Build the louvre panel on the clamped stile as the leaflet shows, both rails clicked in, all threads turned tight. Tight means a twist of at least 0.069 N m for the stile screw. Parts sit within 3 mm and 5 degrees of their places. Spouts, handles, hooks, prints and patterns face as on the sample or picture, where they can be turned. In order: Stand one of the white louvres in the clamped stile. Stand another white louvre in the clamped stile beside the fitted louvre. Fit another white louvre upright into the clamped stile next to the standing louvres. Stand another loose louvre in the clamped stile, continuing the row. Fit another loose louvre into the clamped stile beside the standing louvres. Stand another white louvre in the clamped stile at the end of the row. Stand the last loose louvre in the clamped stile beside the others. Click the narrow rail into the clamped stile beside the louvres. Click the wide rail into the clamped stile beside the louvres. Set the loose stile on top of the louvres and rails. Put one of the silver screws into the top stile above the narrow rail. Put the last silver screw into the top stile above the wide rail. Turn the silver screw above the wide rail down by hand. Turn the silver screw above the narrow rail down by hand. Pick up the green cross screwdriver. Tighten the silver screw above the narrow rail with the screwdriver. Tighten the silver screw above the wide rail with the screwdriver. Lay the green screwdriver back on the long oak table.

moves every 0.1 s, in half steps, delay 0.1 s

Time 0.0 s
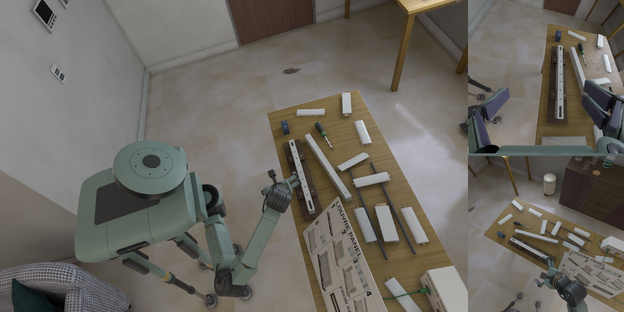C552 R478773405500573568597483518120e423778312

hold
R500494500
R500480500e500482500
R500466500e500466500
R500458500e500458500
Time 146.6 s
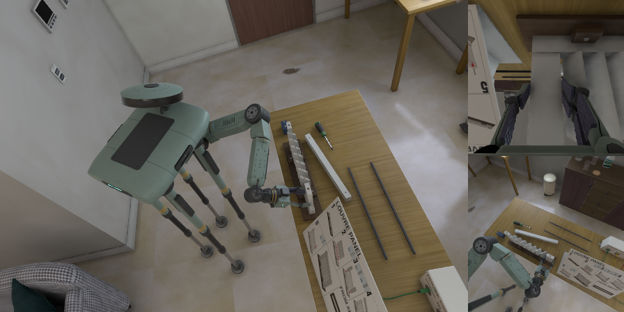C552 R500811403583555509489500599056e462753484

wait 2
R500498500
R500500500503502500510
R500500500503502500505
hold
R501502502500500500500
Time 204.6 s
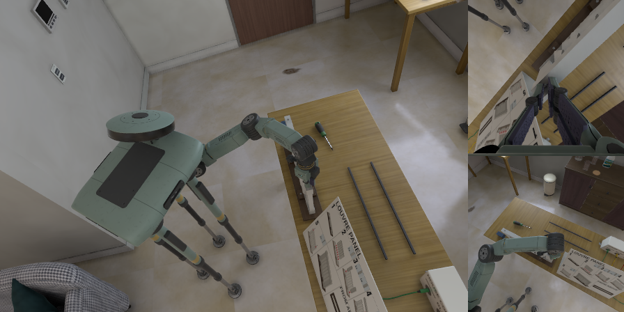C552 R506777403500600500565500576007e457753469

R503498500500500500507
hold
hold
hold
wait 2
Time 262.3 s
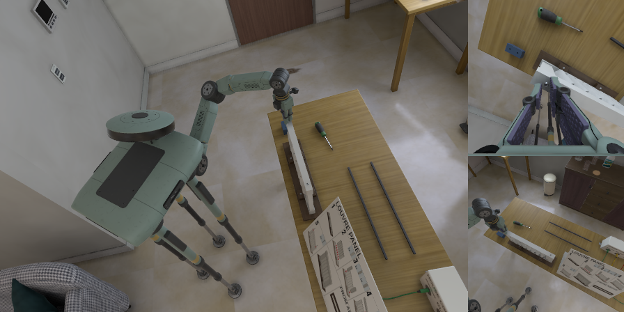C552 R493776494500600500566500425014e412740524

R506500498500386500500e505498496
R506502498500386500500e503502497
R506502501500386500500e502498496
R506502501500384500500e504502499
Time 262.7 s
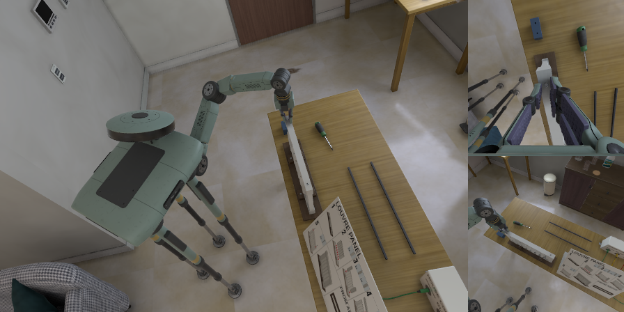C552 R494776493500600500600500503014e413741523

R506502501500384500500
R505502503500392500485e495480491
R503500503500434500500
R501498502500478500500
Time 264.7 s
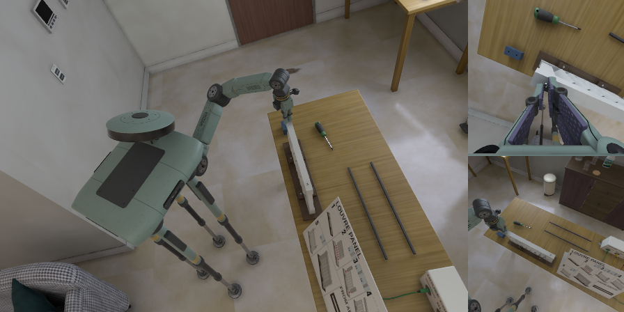C552 R493777494500600500542500409007e416750527

R499500506500616500500e501502502
R501500507500616500500e500498500
R502500506500618500500
R504500505500618500500e499496498
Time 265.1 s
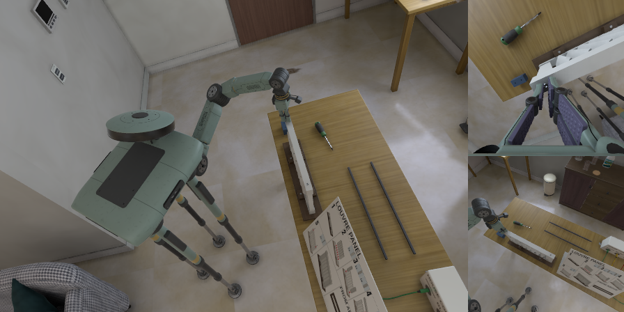C552 R493777496500600500456500410007e415749527

R504498505500616500500
R505498503500614500500e500496497
R507498502500618500500e505498496
R506498501500616500500
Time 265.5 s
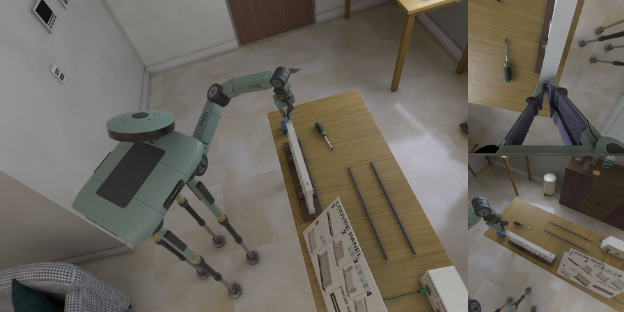C552 R494777496500600500403500476007e416750527

R506498501500616500500e503498497
R506498498500616500500
R505498496502614499500e505496496
R505498496500618500500e503494495
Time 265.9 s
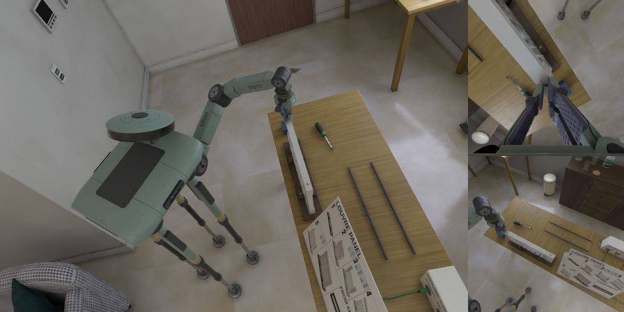C552 R495777496500600500420500560007e417750526

R503498495500616500500
R502498493500616500500
R501498494500608500500e499498498
R500498497500570500500
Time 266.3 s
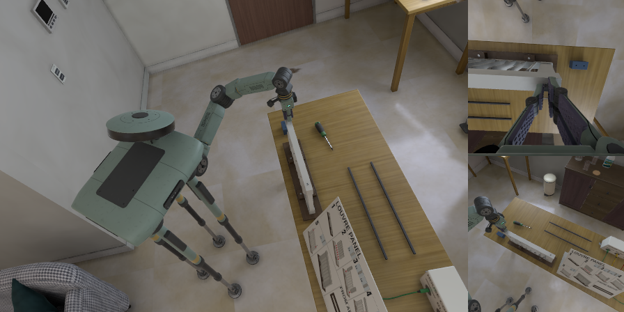C552 R496777495500600500495500600007e419752526

hold
R500498500500504500500
hold
hold
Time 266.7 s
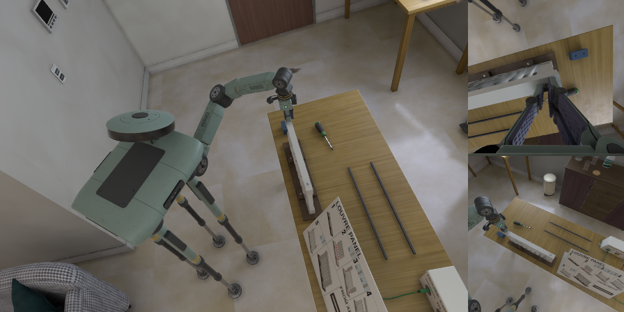C552 R496777495500600500515500599007e419751526

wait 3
R500496500
hold
hold
R500496500502500499510
R500496500500500500508
R500496500500500500500
hold
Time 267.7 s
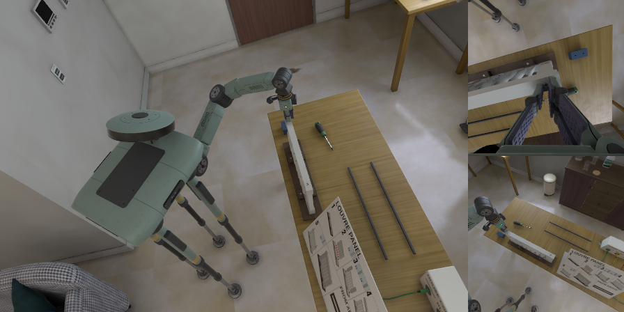C552 R496776495500600500515500599011e419750526

R498500501500474500500
R498498504500426500500e487478497
R499498506500394500500
R498500507500384500500
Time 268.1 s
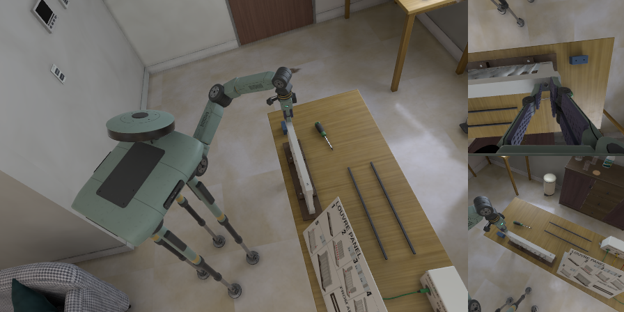C552 R496776495500600500478500598015e417747525

R498500507500386500500
R497500505500384500500
R494500502500384500500
R494498502500384500500e486486498
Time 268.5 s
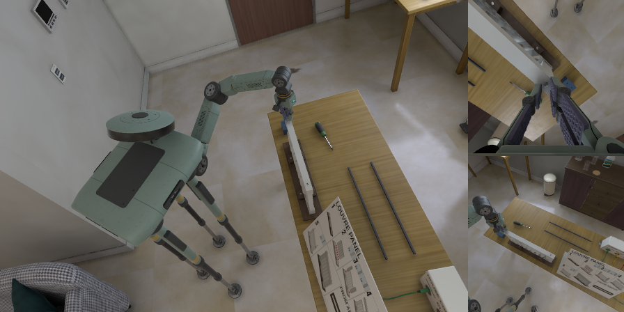C552 R495776496500600500417500555015e414742524

R493498501499384498500e494502505
R493500501500384500500e494502505
R494500499500382500500e494500502
R495500497500384500500e496498501
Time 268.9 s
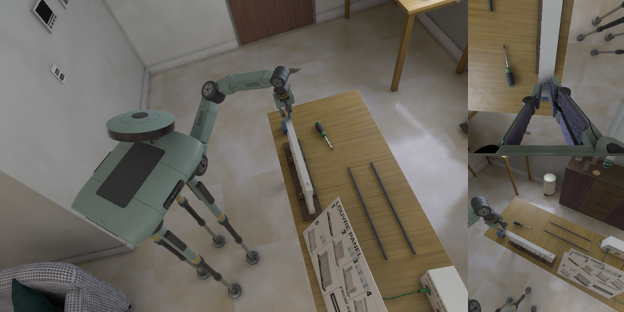C552 R494776496500600500405500470015e412741524

R495500494500384500500e500504503
R497500493500382500500e497496500
R498500494500384500500e500500500
R499500496500384500500e499498498
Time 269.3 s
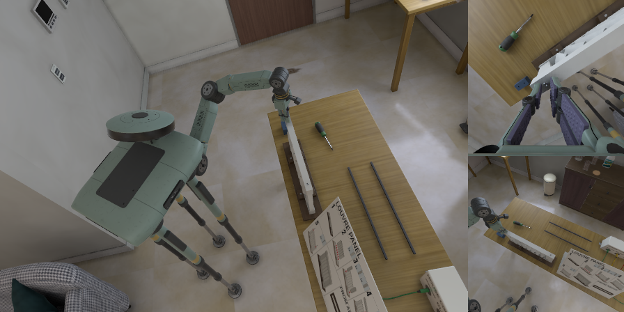C552 R493776495500600500463500407015e411740524

R501502494500384500500e504504499
R502500493500384500500e504504499
R503500495500386500500e506502498
R505498496500384500500e505498496
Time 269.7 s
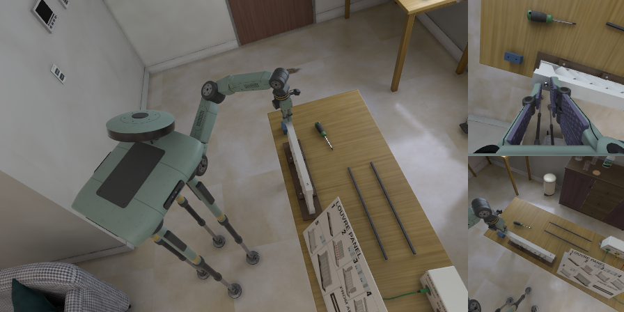C552 R493776494500600500558500418015e412741524

R505500496500384500500e505498496
R506502498500386500500e503498497
R507502499500382500500e506500498
R507502499500384500500e503498497
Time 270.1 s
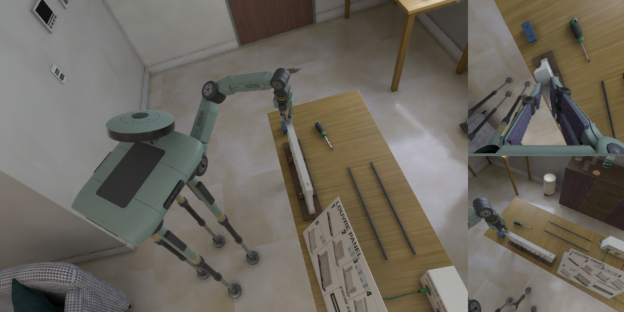C552 R494776493500600500600500493015e413740523

R506502501500384500500e503500497
R505500503500384500500
R505500503500410500485
R501500502500456500500
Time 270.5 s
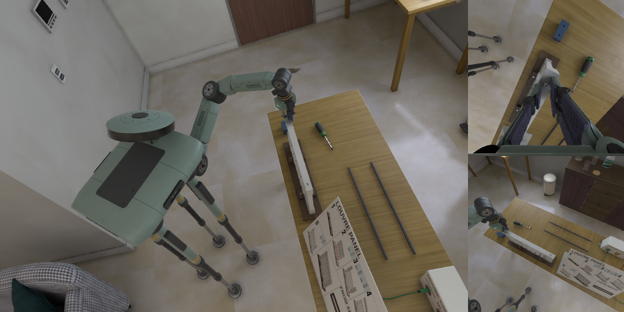C552 R495776494500600500577500564015e413739522

R500500500
hold
R500500500
hold
